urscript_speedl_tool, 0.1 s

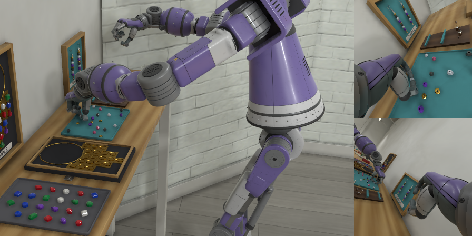R -211 574 1839, -47 74 -48, -53 -67 -52, 8, tips 17 31 106, 18 64 108, 6 43 74, -10 40 66. L -297 728 1457, -3 100 4, 58 6 -81, 1, tips 18 -34 106, 18 -58 107, 6 -43 71, -10 -40 63. Base. Camera 729, 2 44 90, 100 -4 0

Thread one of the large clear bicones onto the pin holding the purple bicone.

speedl(in_tool([0.000, 0.000, 0.000, 0.00, 0.00, 0.00]), a=5) # right
rq_move(234) # right
set_thumb([0.000, 0.000, 0.000]) # right
set_index([0.000, 0.000, 0.000]) # right
set_middle([0.000, 0.000, 0.000]) # right
set_ring([0.000, 0.000, 0.000]) # right
speedl(in_tool([0.073, -0.035, -0.083, 0.00, 0.00, -0.13]), a=5) # left
rq_move(255) # left
set_thumb([0.000, 0.000, 0.000]) # left
set_index([0.000, 0.000, 0.000]) # left
set_middle([0.000, 0.000, 0.000]) # left
set_ring([0.000, 0.000, 0.000]) # left
set_base([0.000, 0.000, 0.00])
